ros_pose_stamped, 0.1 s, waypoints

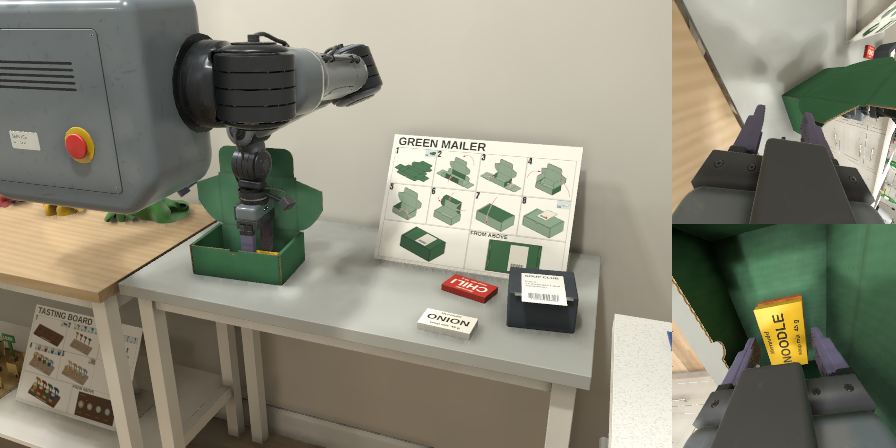R 431 0 43, 0 0 -100, 100 5 0, 74. L 520 241 150, 3 -64 -76, -43 -70 57, 52. Base. Camera -689 -658 616, 86 36 -37, 37 -93 -3
right_pose: {position: {x: 0.4315, y: -0.0002, z: 0.0432}, orientation: {x: -0.689, y: -0.725, z: 0.001, w: 0.000}}
right_gripper: {position: 0.0742}
left_pose: {position: {x: 0.5198, y: 0.2412, z: 0.1498}, orientation: {x: 0.917, y: -0.202, z: 0.091, w: 0.331}}
left_gripper: {position: 0.0525}
base: {forward: 0.0000, left: 0.0000, turn_left: 0.000}

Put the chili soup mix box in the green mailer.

right_pose: {position: {x: 0.4329, y: -0.0077, z: 0.0881}, orientation: {x: -0.695, y: -0.719, z: -0.001, w: 0.000}}
left_pose: {position: {x: 0.5204, y: 0.2413, z: 0.1505}, orientation: {x: 0.919, y: -0.202, z: 0.090, w: 0.327}}
base: {forward: 0.0001, left: 0.0000, turn_left: -0.001}
